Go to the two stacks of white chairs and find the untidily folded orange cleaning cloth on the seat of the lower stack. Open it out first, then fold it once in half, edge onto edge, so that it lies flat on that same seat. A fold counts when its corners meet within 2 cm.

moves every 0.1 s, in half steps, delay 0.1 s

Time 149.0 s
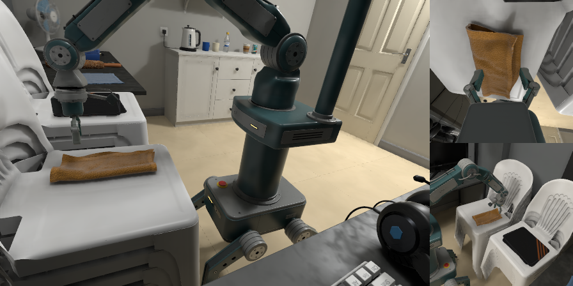C526 R422572387503600491458509590065

R541484491515500506500
R530488496510500503500
R516492500505500503500
R506496501
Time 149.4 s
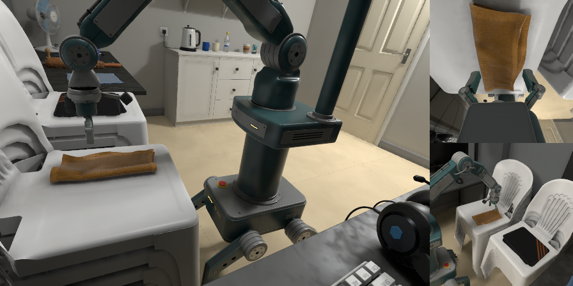C526 R429570386500600499458501591070

hold
hold
R490504497
R477514492501502498495
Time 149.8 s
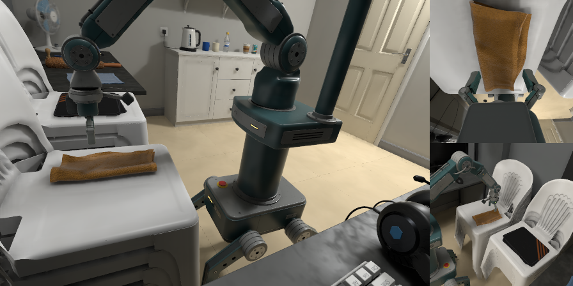C526 R428570385499600500458500591070

R464526487501504498500
R454536484500504500491
R447542480499504502500
R448544479499506502500
